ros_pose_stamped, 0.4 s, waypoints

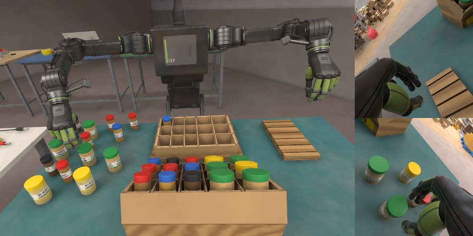R 571 -374 911, -1 1 -100, 94 34 -1, 42, tips 15 18 124, 24 76 126, 6 75 125, -10 40 66, -21 39 60. L 481 457 1005, 0 -1 -100, -100 0 0, 15, tips 15 -32 124, 24 -62 126, 7 -62 125, -10 -41 66, -21 -39 59. Base. Camera 1116 47 1317, -85 -7 -51, -4 100 -7
right_pose: {position: {x: 0.5710, y: -0.3741, z: 0.9105}, orientation: {x: -0.573, y: -0.820, z: 0.002, w: 0.008}}
right_gripper: {position: 0.0421}
right_thumb: {thumb_x: 0.0153, thumb_y: 0.0183, thumb_z: 0.1244}
right_index: {index_x: 0.0240, index_y: 0.0756, index_z: 0.1255}
right_middle: {middle_x: 0.0064, middle_y: 0.0752, middle_z: 0.1250}
right_ring: {ring_x: -0.0099, ring_y: 0.0401, ring_z: 0.0659}
right_little: {little_x: -0.0210, little_y: 0.0394, little_z: 0.0595}
left_pose: {position: {x: 0.4806, y: 0.4567, z: 1.0047}, orientation: {x: 0.705, y: -0.709, z: 0.001, w: 0.004}}
left_gripper: {position: 0.0149}
left_thumb: {thumb_x: 0.0150, thumb_y: -0.0318, thumb_z: 0.1242}
left_index: {index_x: 0.0240, index_y: -0.0617, index_z: 0.1256}
left_middle: {middle_x: 0.0067, middle_y: -0.0616, middle_z: 0.1253}
left_ring: {ring_x: -0.0102, ring_y: -0.0406, ring_z: 0.0660}
left_little: {little_x: -0.0214, little_y: -0.0388, little_z: 0.0593}
base: {forward: 0.0000, left: 0.0000, turn_left: 0.000}

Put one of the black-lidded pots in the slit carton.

right_pose: {position: {x: 0.6240, y: -0.4647, z: 0.9069}, orientation: {x: -0.642, y: -0.767, z: 0.004, w: 0.003}}
right_gripper: {position: 0.0420}
right_thumb: {thumb_x: 0.0155, thumb_y: 0.0184, thumb_z: 0.1245}
right_index: {index_x: 0.0240, index_y: 0.0762, index_z: 0.1255}
right_middle: {middle_x: 0.0064, middle_y: 0.0757, middle_z: 0.1250}
right_ring: {ring_x: -0.0099, ring_y: 0.0401, ring_z: 0.0655}
right_little: {little_x: -0.0216, little_y: 0.0394, little_z: 0.0596}
left_pose: {position: {x: 0.4809, y: 0.4563, z: 1.0046}, orientation: {x: 0.705, y: -0.709, z: 0.001, w: 0.004}}
left_gripper: {position: 0.0148}
left_thumb: {thumb_x: 0.0150, thumb_y: -0.0318, thumb_z: 0.1244}
left_index: {index_x: 0.0239, index_y: -0.0623, index_z: 0.1257}
left_middle: {middle_x: 0.0073, middle_y: -0.0620, middle_z: 0.1244}
left_ring: {ring_x: -0.0103, ring_y: -0.0405, ring_z: 0.0650}
left_little: {little_x: -0.0206, little_y: -0.0390, little_z: 0.0595}
base: {forward: 0.0001, left: -0.0001, turn_left: 0.000}
